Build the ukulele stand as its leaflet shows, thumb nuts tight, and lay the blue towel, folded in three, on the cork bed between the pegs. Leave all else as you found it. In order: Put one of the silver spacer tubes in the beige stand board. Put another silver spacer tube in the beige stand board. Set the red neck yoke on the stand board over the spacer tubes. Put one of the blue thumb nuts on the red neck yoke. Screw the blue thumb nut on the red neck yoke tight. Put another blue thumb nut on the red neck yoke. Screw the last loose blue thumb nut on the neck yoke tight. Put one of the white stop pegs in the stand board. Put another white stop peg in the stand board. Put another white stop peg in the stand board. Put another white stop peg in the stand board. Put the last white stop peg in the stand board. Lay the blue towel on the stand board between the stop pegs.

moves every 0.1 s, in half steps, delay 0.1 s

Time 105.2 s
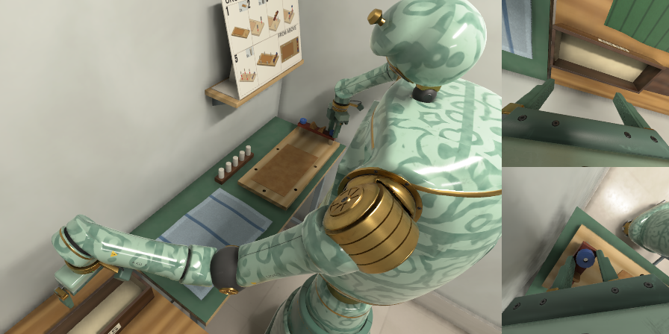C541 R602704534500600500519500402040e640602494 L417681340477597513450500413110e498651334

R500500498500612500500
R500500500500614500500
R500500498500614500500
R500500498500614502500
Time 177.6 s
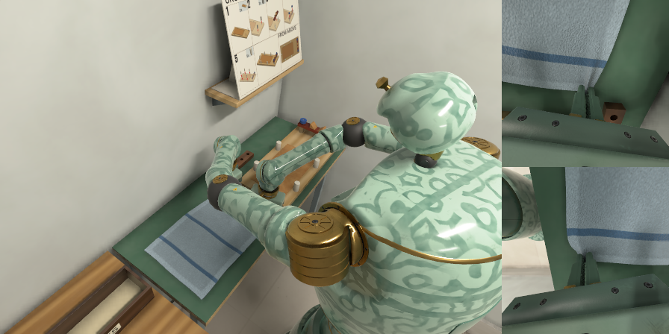C541 R524722426499600500407499537005e589641449 L489722455499600500426499567005e492649386

R494504503 L504506496
R496504502500500502490
hold
hold
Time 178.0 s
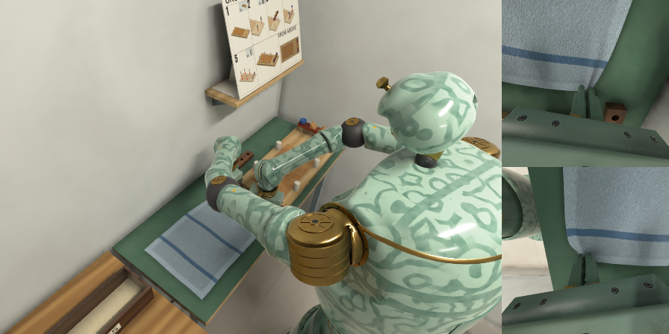C541 R523722426500600499407500537004e588641448 L489722455499600500426499567005e491649385

R489474491510504497500 L495474488505498493500
R482440484517506494500 L488440477511496489500
R484414480521500492500 L479412468517492486500
R494404484521494492500e466416483 L484400465518486484500
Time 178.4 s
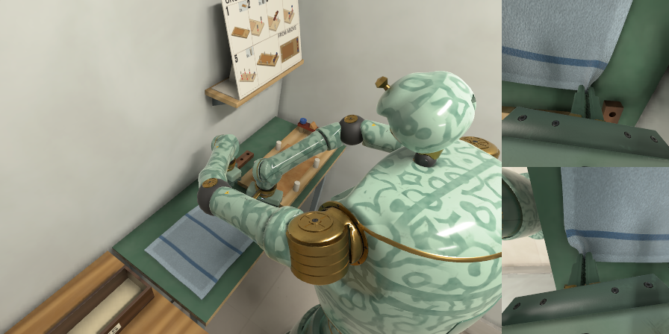C541 R521716425501600505408499539004e585637447 L488717453502600504425499566005e484648380

R506402495521488494500e472396485 L489396469519478486500
R512402503523482494500e482390484 L491394469519472488500
R515402505521478494500e490400483 L495396466521470488500
R515398505521478492500 L494394464521468488500
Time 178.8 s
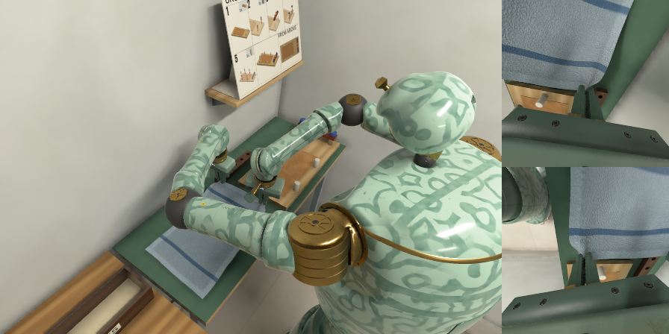C541 R522696424504597522405497531004e579616444 L485696446510598519416498555005e470641364

R515398507523478492500 L496394464519468486500
R513394509523478492500 L497392466519470488500
R513394507519480494500 L499394466519470490500
R511396507516480496500 L501396468515470492500
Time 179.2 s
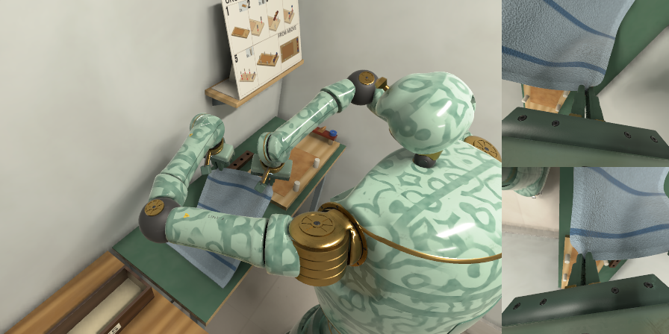C541 R525674425504592539401498515004e580597440 L484674439512593536406499534005e461633349

R511394509514480499500e530438495 L503392468512470495500
R511396511510480499500 L503392470510470499500
R509396511508480501500 L503392470508472501500
R507398511508480501500 L505394469508472499500
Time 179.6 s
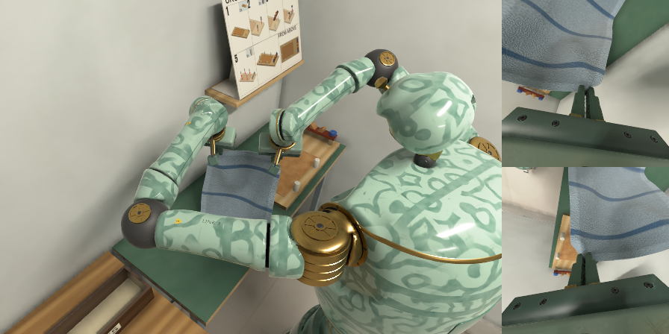C541 R527651427499588548400499500004e586583438 L484651432505588547401499512005e458623341

R505398512510480501500e538454496 L505394469508472499500
R505396512510480501500e536460496 L505394471508472501500
R505394514510480501500e538462498 L509394473508470501500
R508398519510480501500e538468500 L514398476508470499500
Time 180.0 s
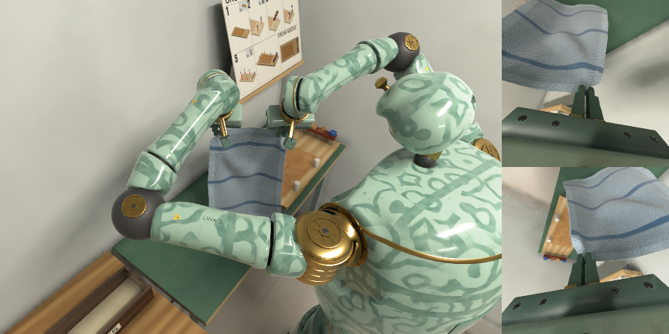C541 R528629429490584553401499484004e595572438 L485629426494585553400499491005e458610337

R517412532508478499500e548480517 L525412489508470501500
R525430550506476499500e556496536 L537432506506468501500
R537456569504476502500e564516558 L549458527504470500500
R544484580502478500500e567536569 L557482544502474500500
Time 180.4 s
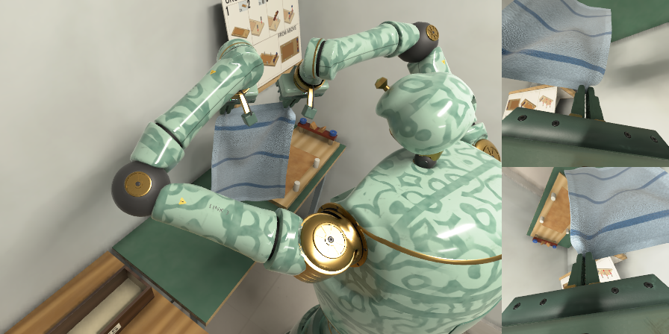C541 R531610436481581555405500468004e605568442 L490610423482581555405500469005e462596341

R545500582502478500500e570550571 L560498552500478500500
R544506580500478500500e569556563 L558506552500480500500
R544508580500480500500e568562557 L559508550500480500500
R544508580500480500500 L562506552500480500500
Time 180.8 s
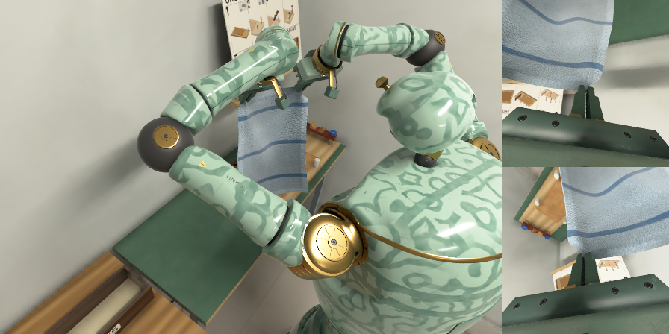C541 R541608453472581552412500453004e620578456 L502609433472581551412500452005e470585355

R544508580500480500500 L562506554500480500500
R544508578500478500500 L562508552500480500500
R542506578502478500500 L562508552502480500500
R542506578502480500500 L564508554502478500500
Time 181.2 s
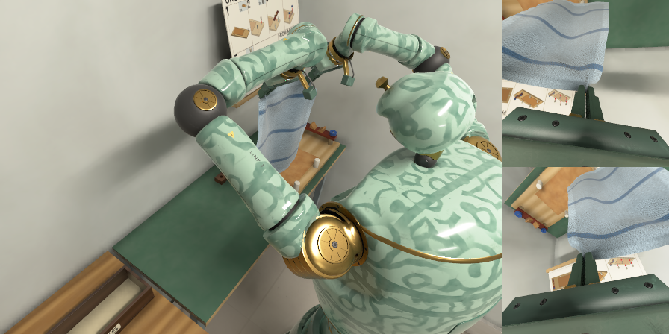C541 R550610471464581547420500440004e634591465 L515610445465582546420500439005e484578370

R542506576502480500500 L564506554500480500500
R540506576500478500500e541554510 L564506554500480500500
R540506578500478500500e535552508 L564506556502480500500e594504559
R540508576502480500500 L562506556502480500500e596514552
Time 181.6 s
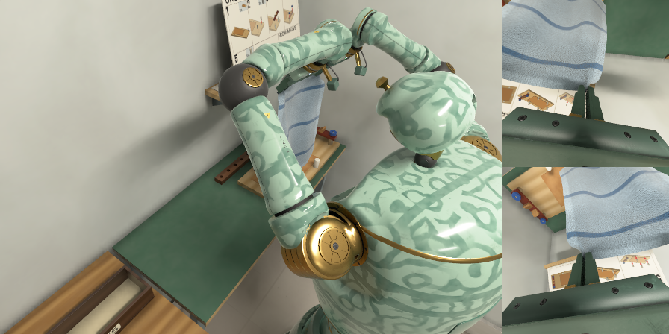C541 R559611488458581541430500428004e645603468 L528612457458582539431499427005e503574383

R535508565502482500500 L555508549500484500500e589518543
R525502550502486500500 L544504536502488502500e572516531
R513500525500492500500 L526502517502492500500e542512518
R505498506 L507500505e515504507
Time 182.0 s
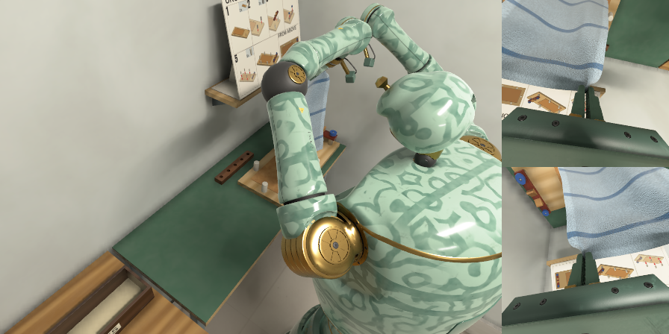C541 R566613502453581535440500420004e650610469 L540613468452581534441499419005e522577392

R500498498
hold
hold
hold
